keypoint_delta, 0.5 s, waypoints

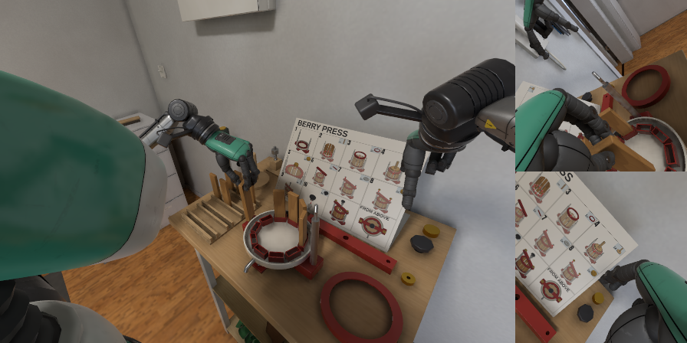R 259 287 360, 0 100 0, 48 0 88, 96, tips 15 -12 123, 23 106 124, 6 106 125, -10 40 66, -21 39 60. L -67 336 466, 17 98 -6, -90 19 40, 5, tips 14 -36 123, 23 -57 125, 7 -57 125, -10 -43 56, -22 -41 51. Base. Camera 580, -5 54 84, 100 10 0

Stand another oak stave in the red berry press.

R500500500t500500500i500500500m500500500r500500500l500500501 L590537458499499487476501475t507457473i496524488m497521487r500500501l500500500 B500500500
